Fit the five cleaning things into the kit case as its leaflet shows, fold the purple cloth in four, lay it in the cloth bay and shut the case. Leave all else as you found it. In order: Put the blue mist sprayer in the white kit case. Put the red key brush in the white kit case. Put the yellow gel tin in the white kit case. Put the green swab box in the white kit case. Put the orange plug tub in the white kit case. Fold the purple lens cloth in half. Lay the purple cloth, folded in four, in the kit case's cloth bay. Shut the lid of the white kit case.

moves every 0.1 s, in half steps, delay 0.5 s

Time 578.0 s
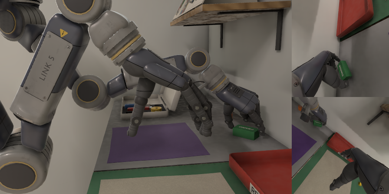C513 R506536347500600500600500506096t515488623i521606624m504606625r487607622l472604602e441550351 L567564411532590531431500573049t515496625i515409626m506456574r490460566l479461560e460533413

Lt500497500i500502500
Lt500497500i500502500
Lt500497500i500502500
Lt500497500i500502500
Lt500502500i500498500
Lt500497500i500503500m500500499
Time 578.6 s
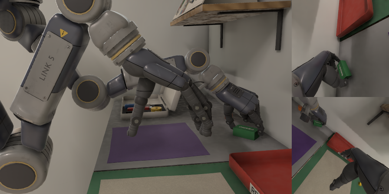C513 R506536347500600500600500506096t515488623i521606624m504606625r487607622l472604602e441550351 L567564411532590531431500573041t515491625i515412626m506456574r490460566l479461560e460533413

Lt501491499i501509500m501500497r500500498l500500498
Lt501486498i501514499r500500497l501500497
Lm500500497
Lt500486498i501515499m500500497r500500497l501499497
Lt500485498m500500497r500500497
Lm500500497l500500498
Lm500500497r500500497l500500498
hold
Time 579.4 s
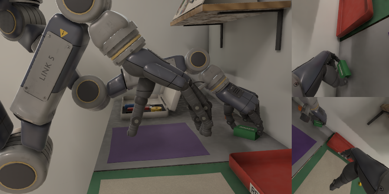C513 R506536347500600500600500506096t515488623i521606624m504606625r487607622l472604602e441549351 L567564411532590531431500573036t516487624i515415626m506456572r490460564l479461558e460533413

L497496501m500500497r500499497l500499498
L495484502
L489470506500498500500m500500497l500499498
L468466519500492500500
L446470536500486500500t501486499m500499498r500499499l500499499
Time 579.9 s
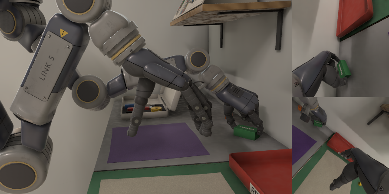C513 R506536347500600500600500506096t515488623i521606624m504606625r487607622l472604602e441549351 L567564411532590531431500573036t515486624i515415626m506456567r490460560l479460554e460533413

L427478550497480501500
L416488556497476501500
L410494560500474500500r499499499
L409494562502474501500e444538505
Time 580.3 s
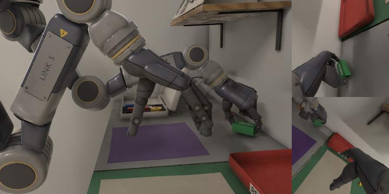C513 R506537347500600500600500506096t515488623i521606624m504606625r487607622l472604602e441549351 L565559413532590531430500572036t515486624i515415626m506456564r490459557l478459552e460533413

L409492562501474503500
L410492560499472502500
L410494560499470502500
L411494563499470502500
